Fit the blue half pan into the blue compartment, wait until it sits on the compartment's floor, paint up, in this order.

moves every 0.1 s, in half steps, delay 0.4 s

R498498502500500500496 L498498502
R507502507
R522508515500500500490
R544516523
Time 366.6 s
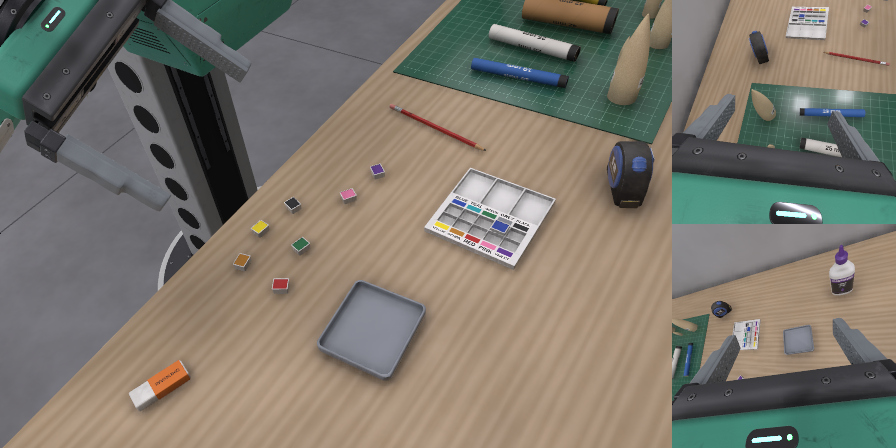C548 R472565333576562480458524413110e373603329 L589594451475566429417523551110e565607559

R561522531500500500490
R572528539e527456479
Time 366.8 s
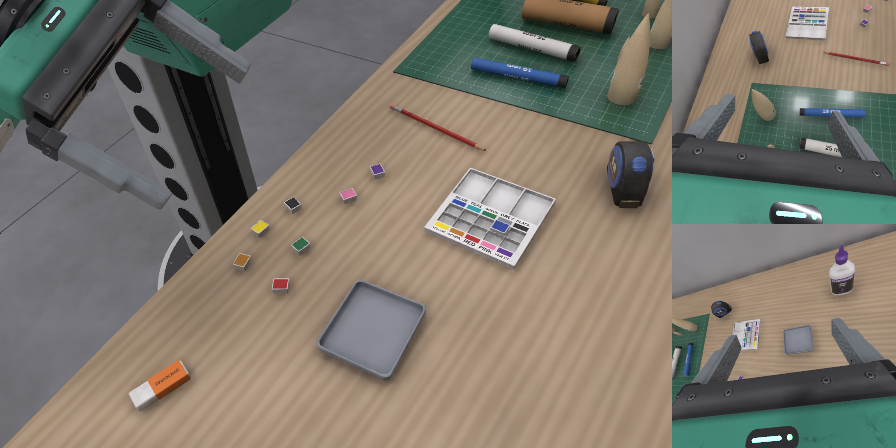C548 R473566333576562480458524413106e373603328 L589593451475566429417523551110e565607559

R577534544e572498474
R585536544500500498490 L500500502
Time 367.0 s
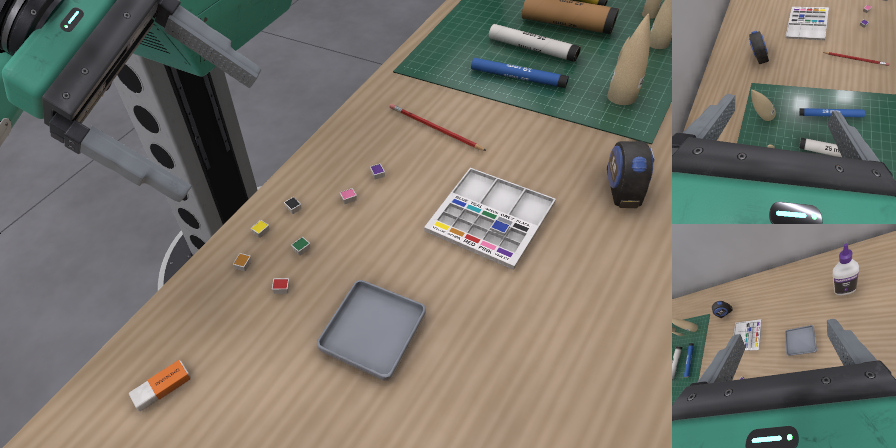C548 R477567335576562480458524413097e372598327 L588593451475566429417523551110e565607559

R589540547
R589544549500500504489
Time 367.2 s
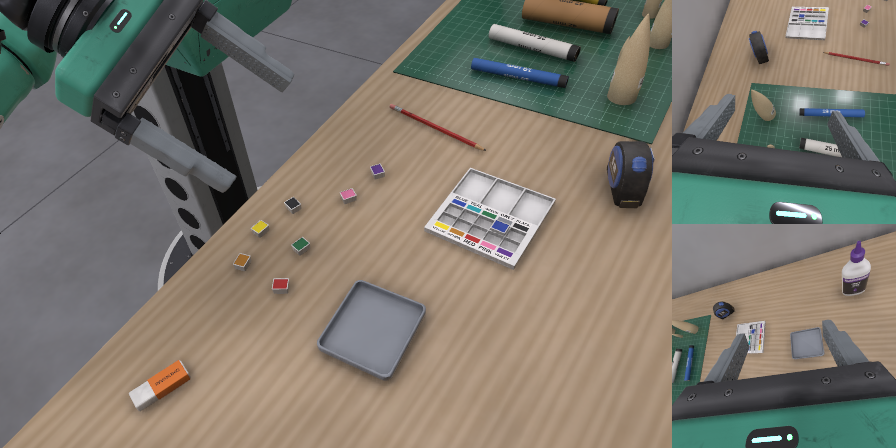C548 R483570338575563480457524413087e372595327 L588593451475566429417523551110e565607559

R585550550500502514500
R581554548501502522490
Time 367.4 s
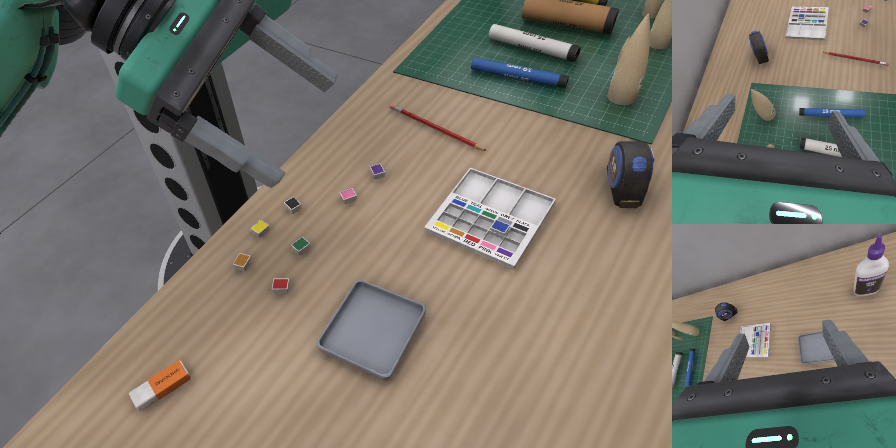C548 R491573342576562480457524413078e379594324 L588594451475566429417523551110e565607559

R579558546503504527500 L498498502
R575564543503504527490
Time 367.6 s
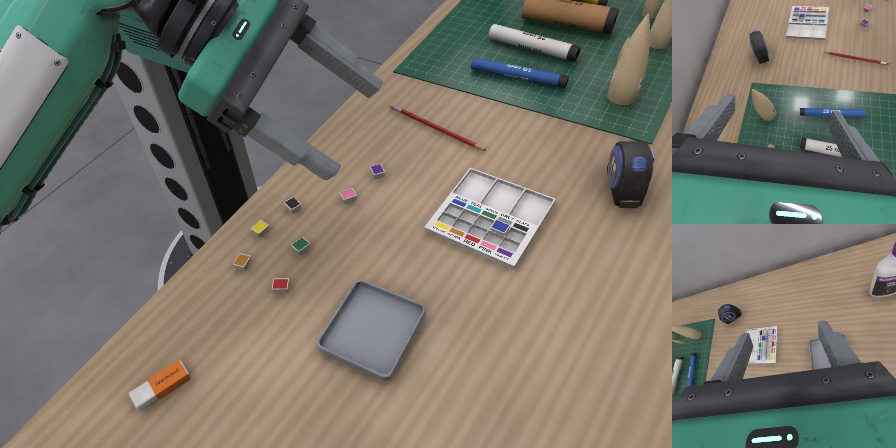C548 R501578346576562480457524413068e391599322 L589594451475566429417523551110e565607558

R571568543503504529500e606502523
R566572540503504529490e584490518
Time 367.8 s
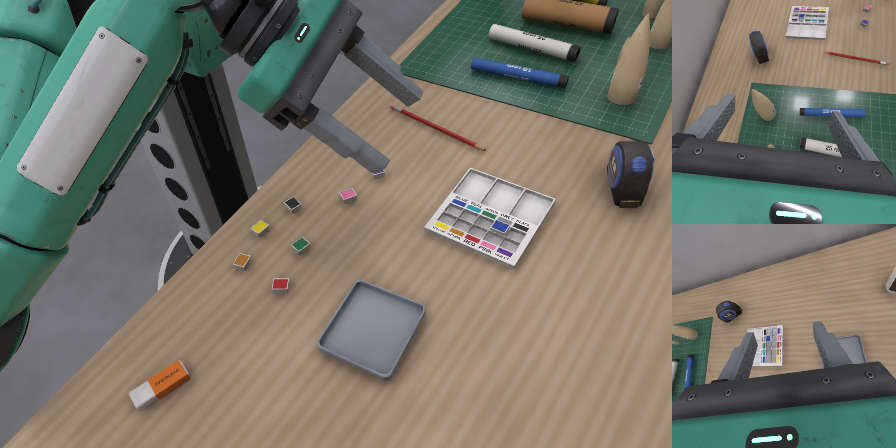C548 R510583351571567480455522413057e406603321 L589594451475566429417523551110e565607559

R562578536503504527500e573484517
R554586533503504527497e562488518
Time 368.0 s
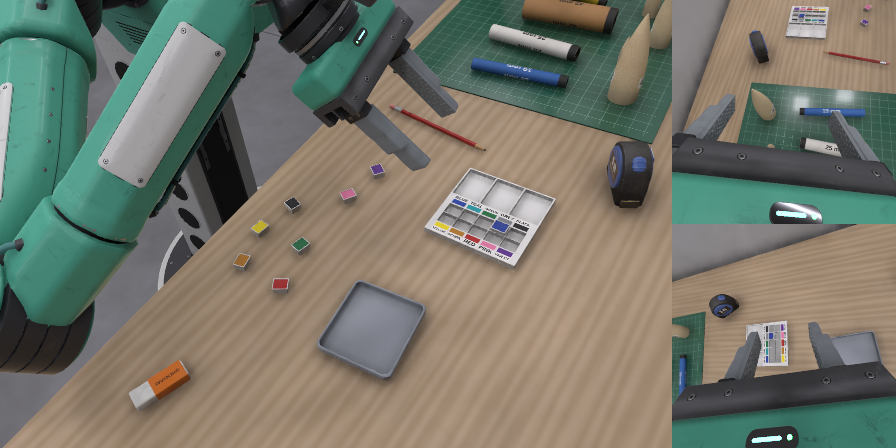C548 R519590355564574480452518414047e420605322 L589594451475566429417523551110e565607559

R545592528503504527500e558504523
R534592522503504527500
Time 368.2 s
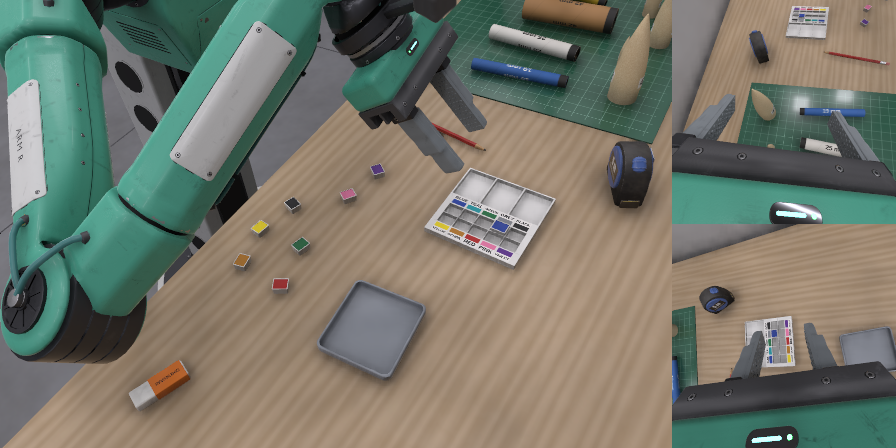C548 R528599361553582480448513415036e436604325 L589594451475566429417523551110e565607559

R520586517503504523500
R511570511502504516500
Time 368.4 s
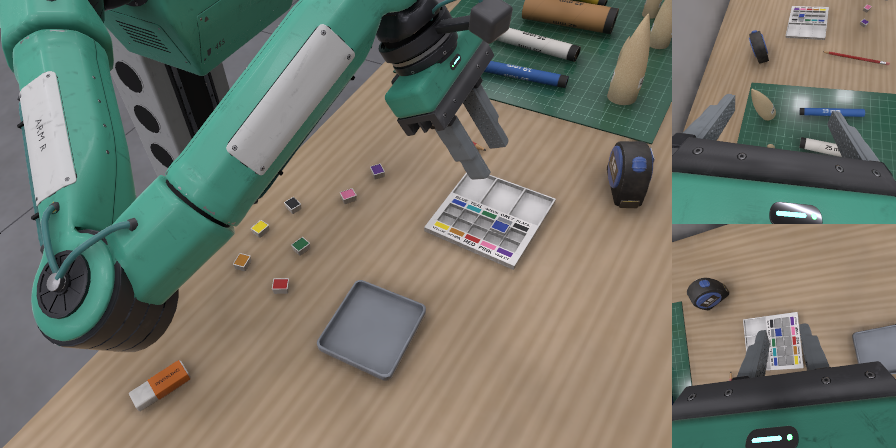C548 R533606363547586480446510416033e439604326 L589594451475566429417523551110e565607559

R503552504501502510500
R500536500
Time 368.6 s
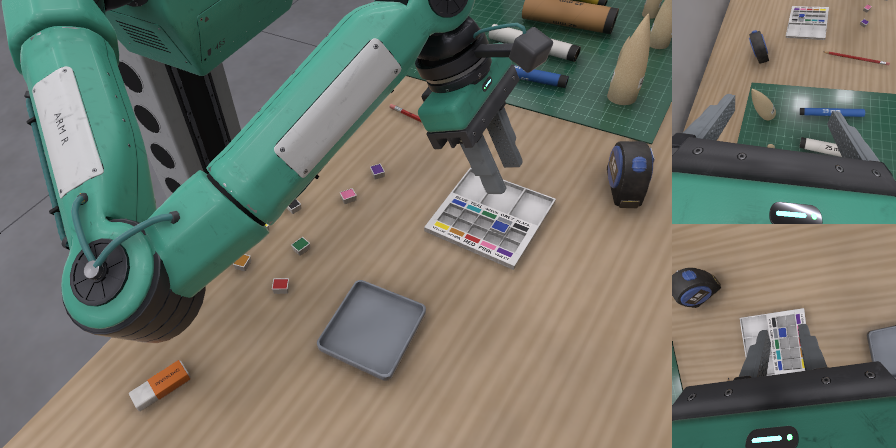C548 R538616366538590480444505417033e446603328 L589594451475566429417523551110e565607559

R498522500
R496512500500500500500
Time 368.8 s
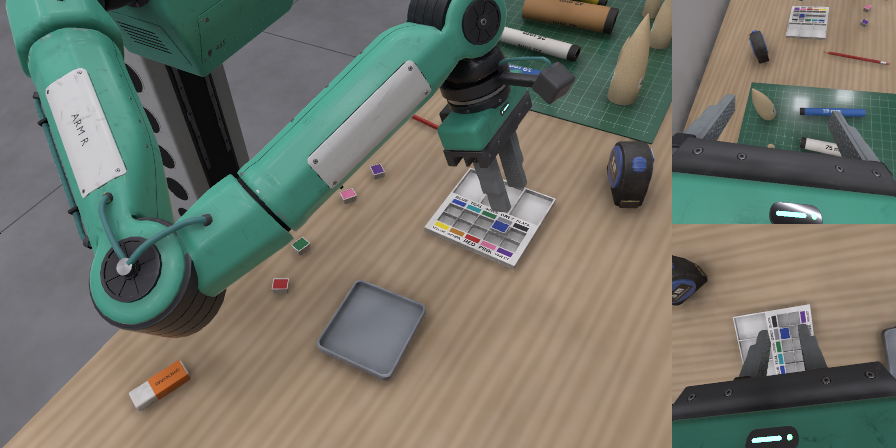C548 R541625367530593481443501418033e450606331 L589594451475566429417523551110e565607559

hold
R498500500
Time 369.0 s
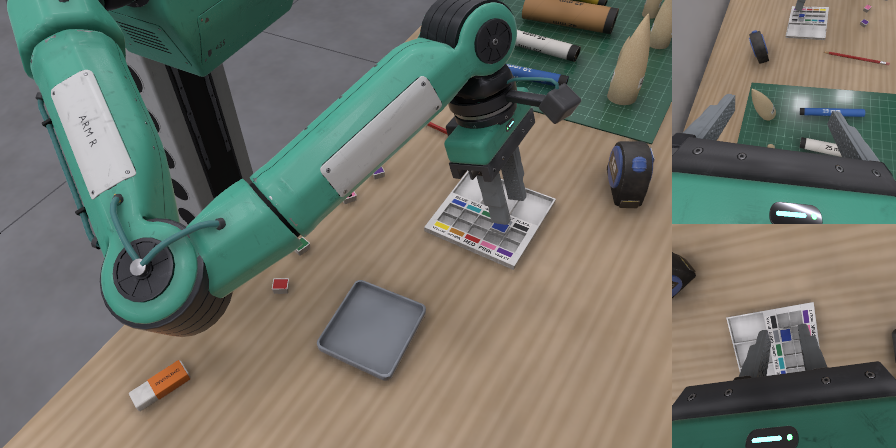C548 R541629368527594481442500418033e451608333 L589594451475566429417523551110e565607559

hold
hold
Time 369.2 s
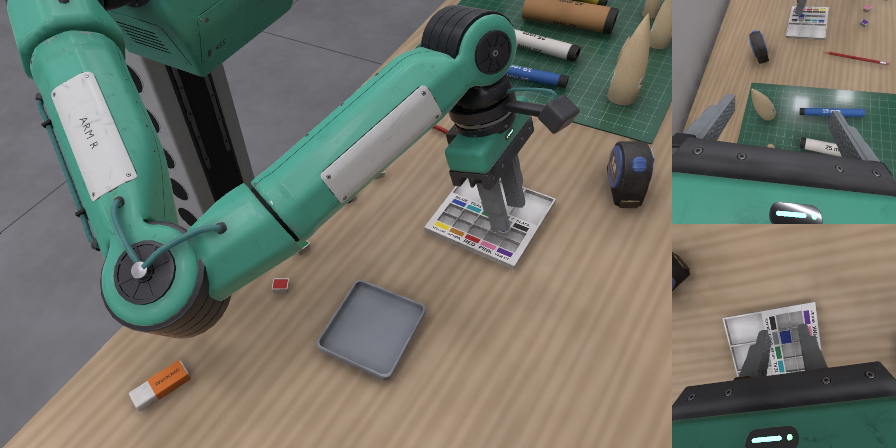C548 R541632368527594481442500418033e451609333 L589594451475566429417523551110e565607559

hold
hold
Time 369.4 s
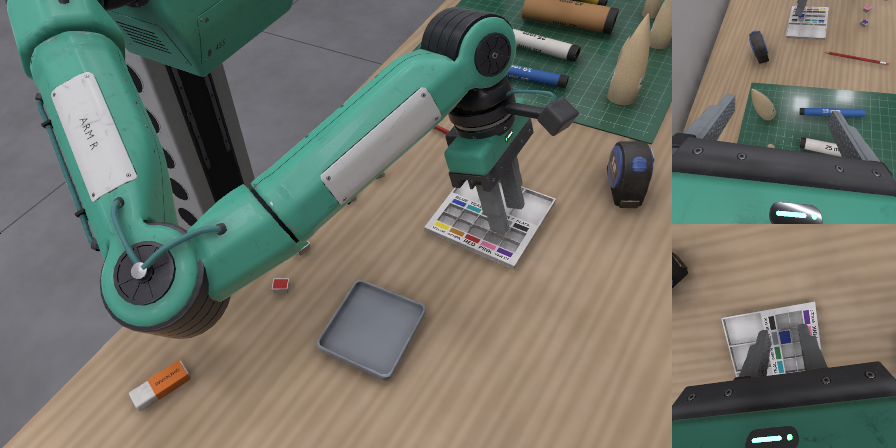C548 R541632368527594481442499418033e450610333 L589594451475566429417523551110e565607559

R496496500
hold
R496496500
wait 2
R498508502502500500496
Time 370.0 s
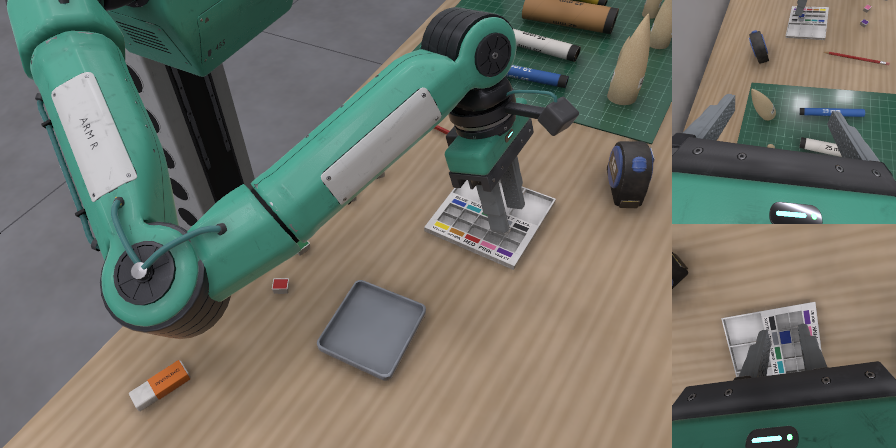C548 R541632368527594481442499418033e450610333 L589594451475566429417523551110e565607559

R498516502502500500494
R498520502
R498518502
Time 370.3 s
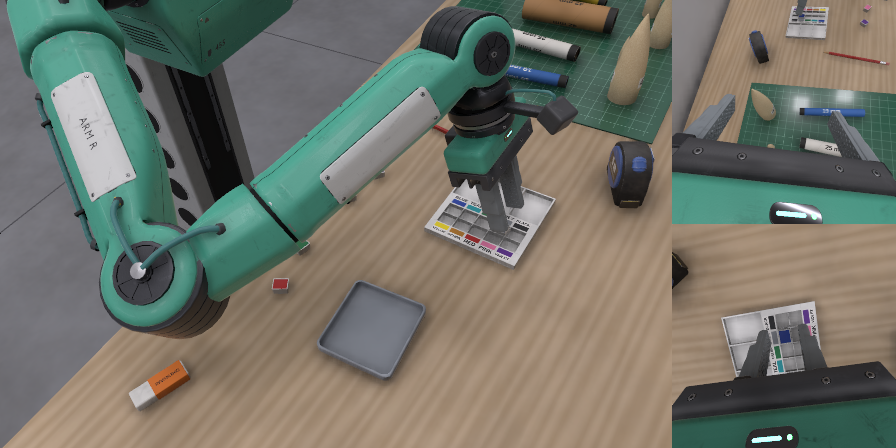C548 R541632368527594481442500418033e450610333 L589594451475566429417523551110e565607559

R496514502
R496510500
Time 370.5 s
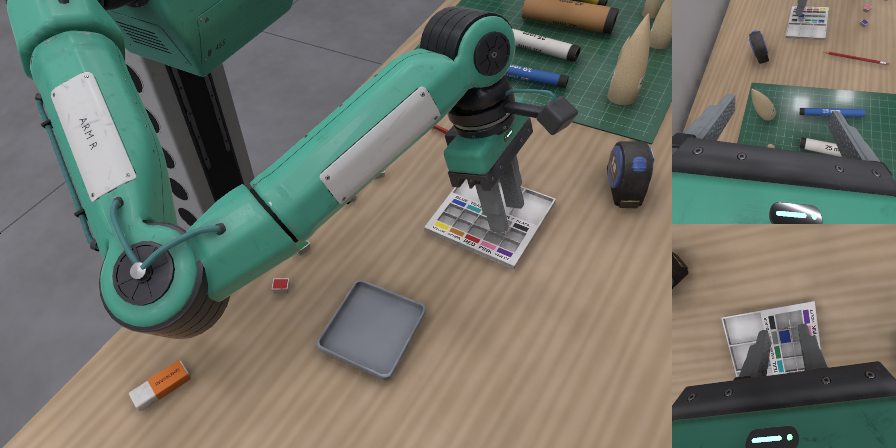C548 R541633368526595481442500418027e450610333 L589594451475566429417523551110e565607559

hold
R498502500
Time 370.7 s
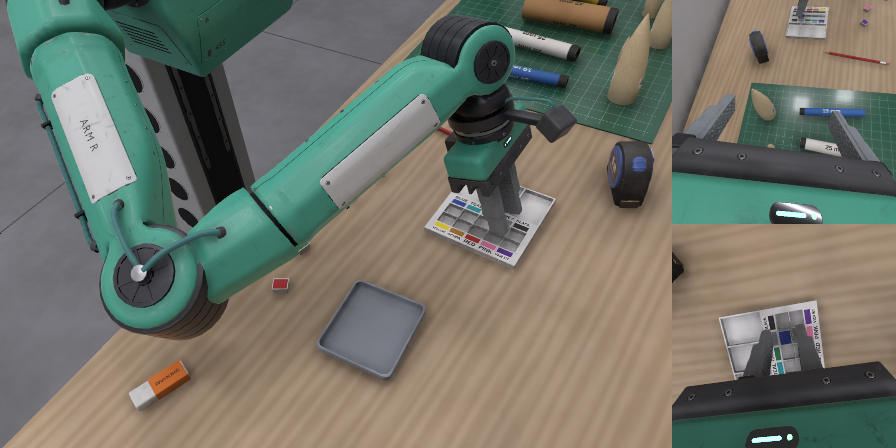C548 R541635368526595481442500418027e450611333 L589594451475566429417523551110e565607559

hold
hold
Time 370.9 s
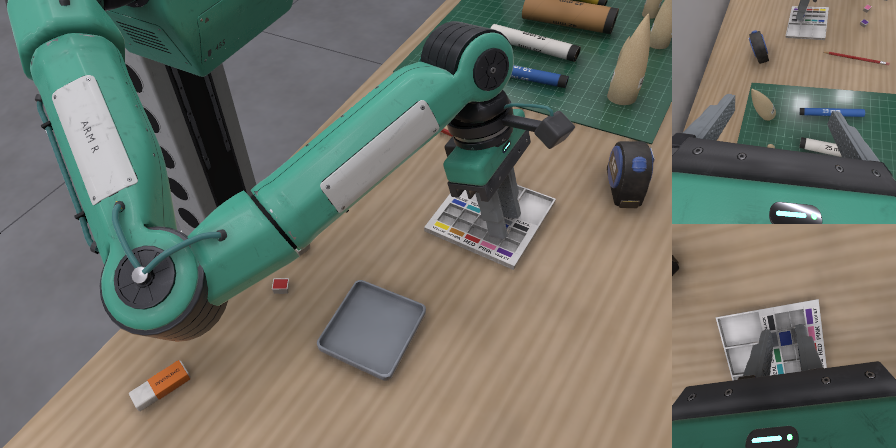C548 R541637368526595481442500418027e449612333 L589594451475566429417523551110e565607559

R498498500
hold
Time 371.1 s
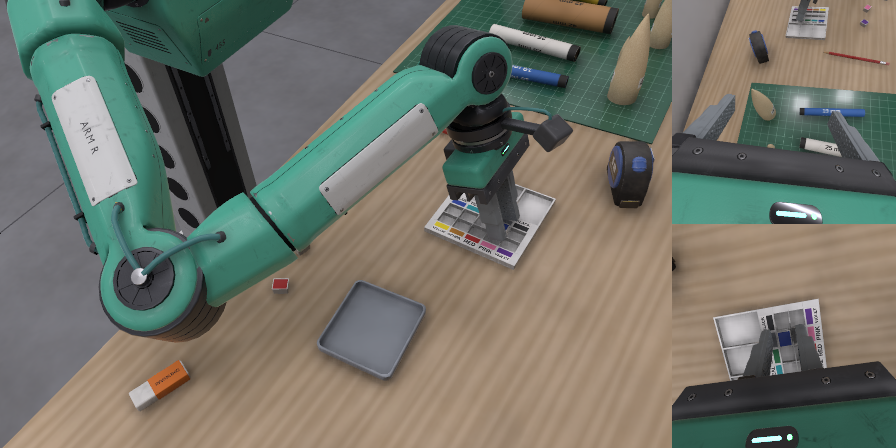C548 R541637368526595481442500418027e449612333 L589594451475566429417523551110e565607559

R498498500500500500484
hold
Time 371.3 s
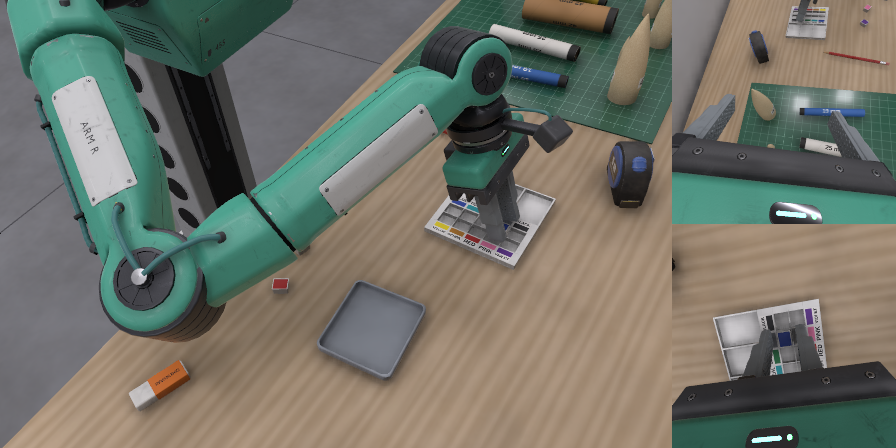C548 R541637368526595481442500418027e449612333 L589594451475566429417523551110e565607559

hold
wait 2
R498496500500500500495
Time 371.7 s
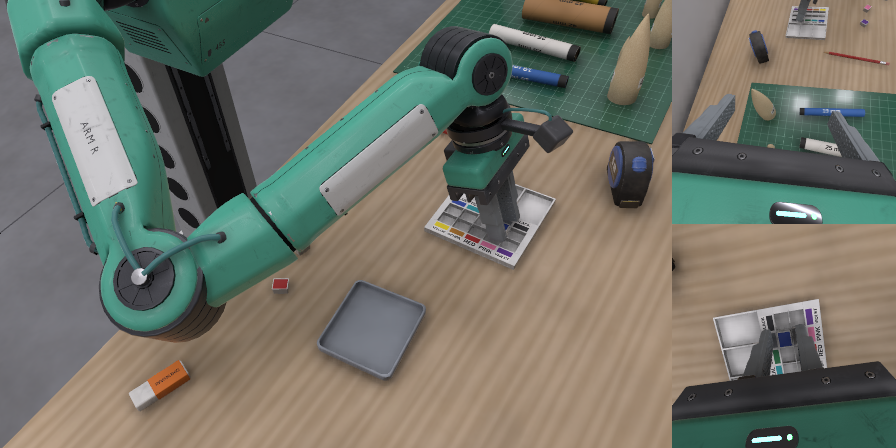C548 R541637368526595481442500418015e449612333 L589594451475566429417523551110e565607559

R498492500
R498488500
R496484502
R489478507
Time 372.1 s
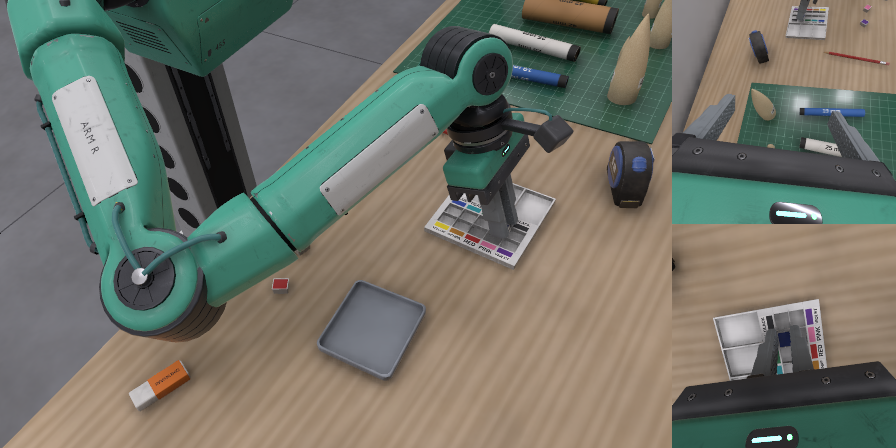C548 R541637368526595481442500418015e449612333 L589594451475566429417523551110e565607559

R478474512
R465478522e491490491
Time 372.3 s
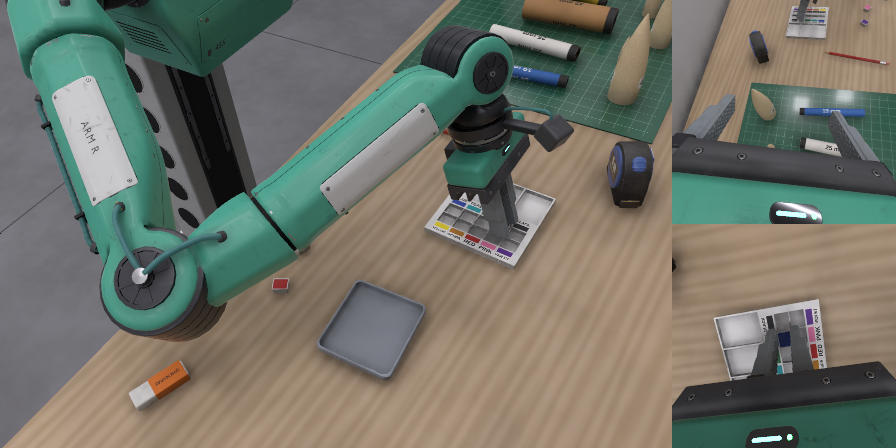C548 R541637368526595481442500418015e449612333 L589594451475566429417523551110e565607559

R454488529e484480484
R454498531e486482486
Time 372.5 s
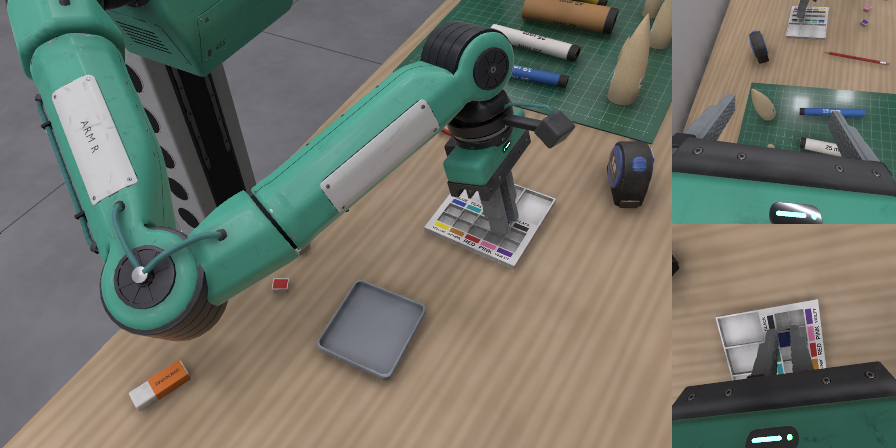C548 R541635368526595481442500418015e449611333 L589594451475566429417523551110e565607559

R461504526
R470510519
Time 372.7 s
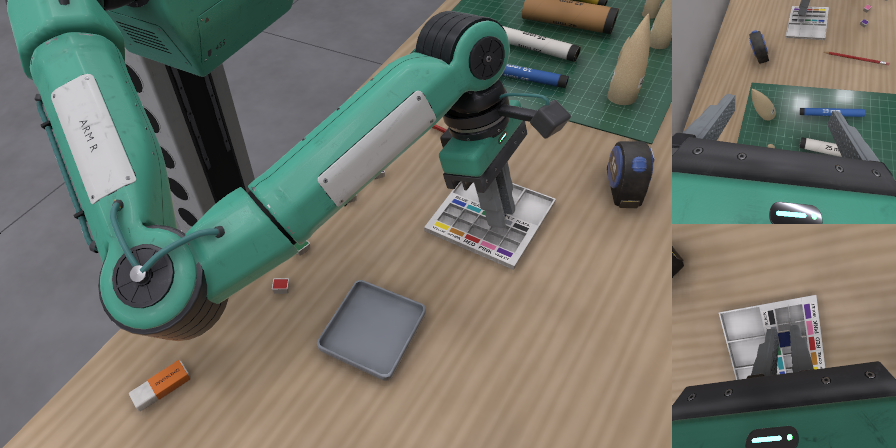C548 R538632370527595481442500418015e449610332 L589594451475566429417523551110e565607559

R478514514
R487512509
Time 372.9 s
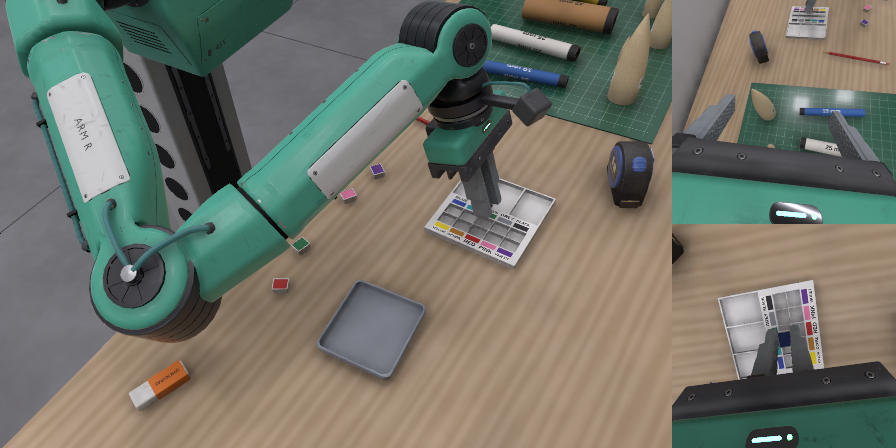C548 R535632373527595481442500418015e448609331 L589594451475566429417523551110e565607559

R494508503
hold
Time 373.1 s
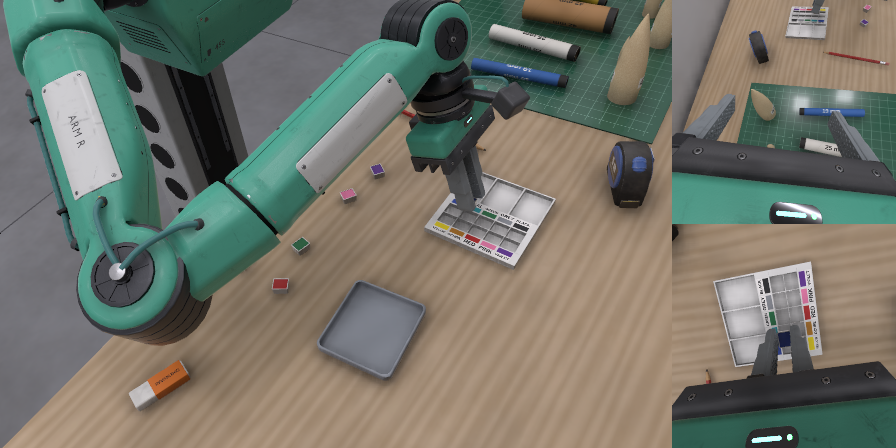C548 R530632376526595481442500418015e446608330 L589594451475566429417523551110e565607559

R498500500
hold
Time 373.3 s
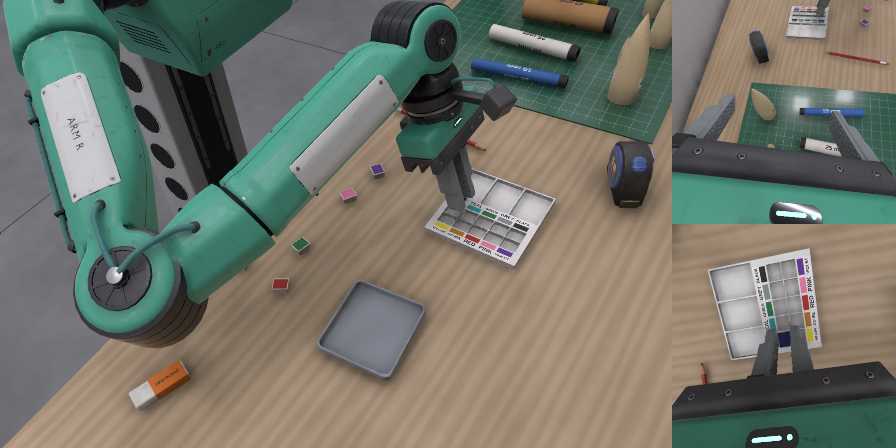C548 R528634377526595481442500418015e445609330 L589594451475566429417523551110e565607559

hold
R498500500
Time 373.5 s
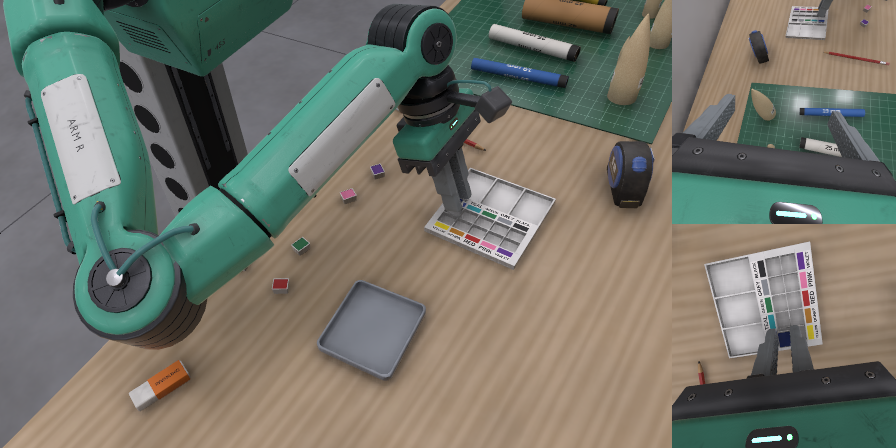C548 R528635377526595481442500418015e445609330 L589594451475566429417523551110e565607559

R498502500
R498504500
R498506500
R498506500
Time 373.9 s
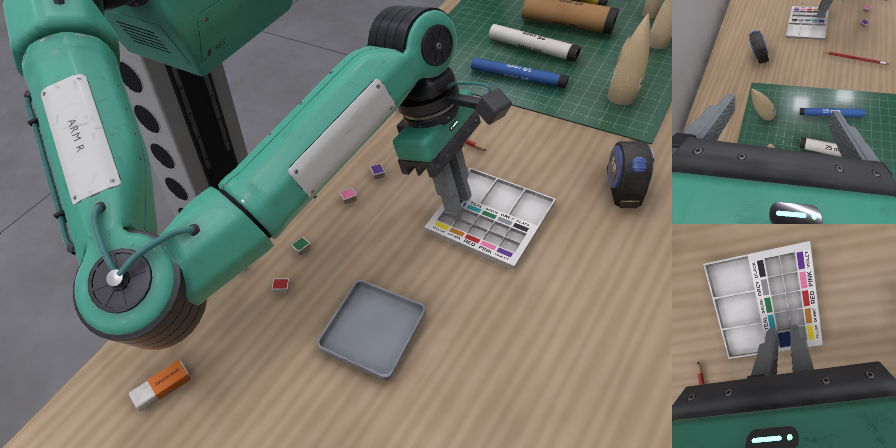C548 R528635377526595481442500418015e445609330 L589594451475566429417523551110e565607559

R498506500
R498504500
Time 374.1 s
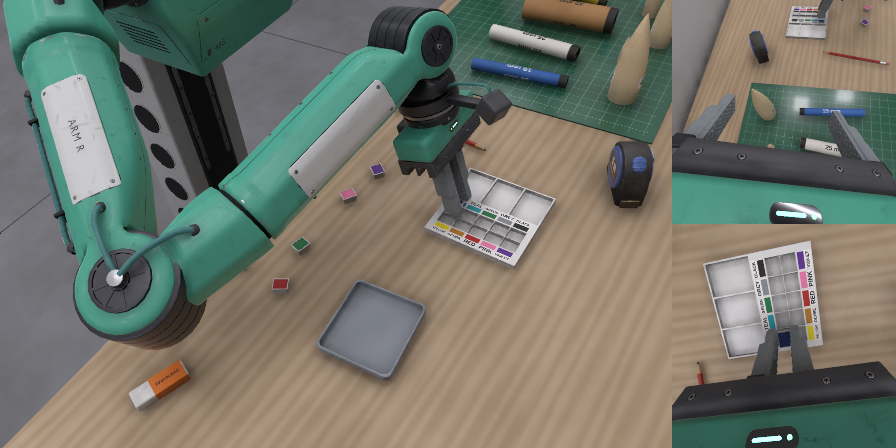C548 R528635377526595481442500418015e445610330 L589594451475566429417523551110e565607559

R498504500
hold
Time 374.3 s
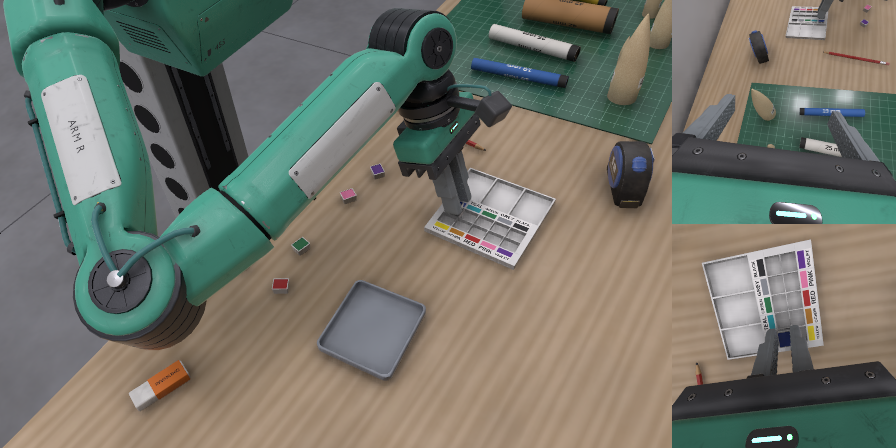C548 R528636377526595481442500418015e444610330 L589594451475566429417523551110e565607559

R498502500
R498498500
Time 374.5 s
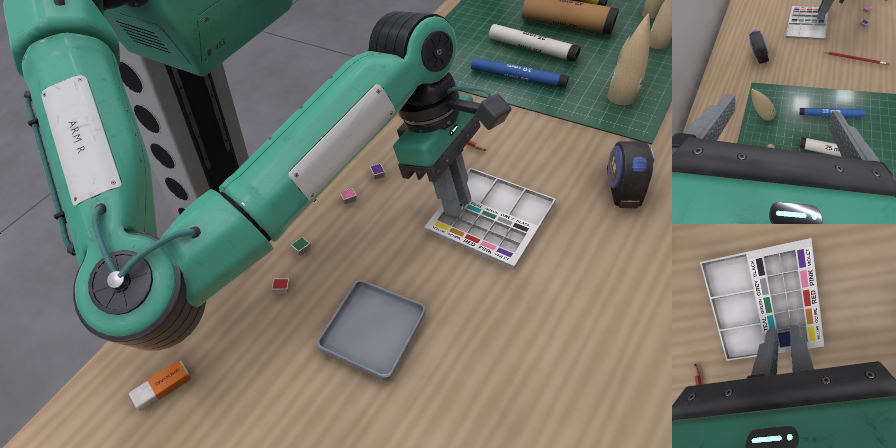C548 R528637377526595481442500418015e444610331 L589594451475566429417523551110e565607559

hold
hold
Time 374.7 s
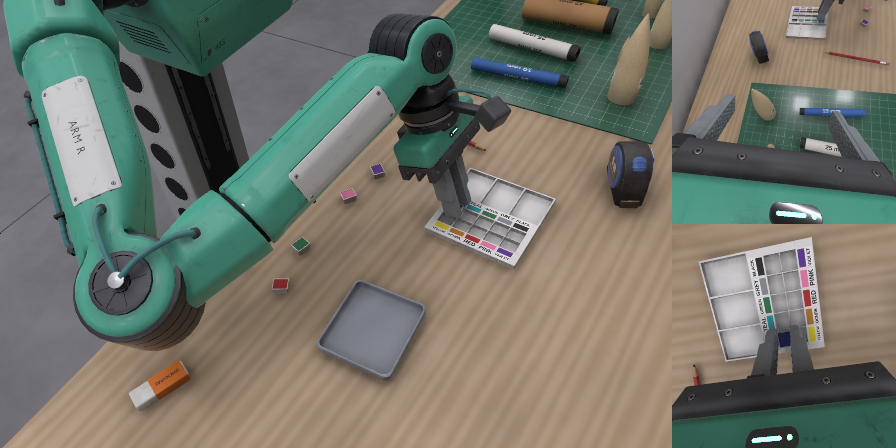C548 R528637377526595481442500418015e444611331 L589594451475566429417523551110e565607559

hold
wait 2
R498498500500500498514
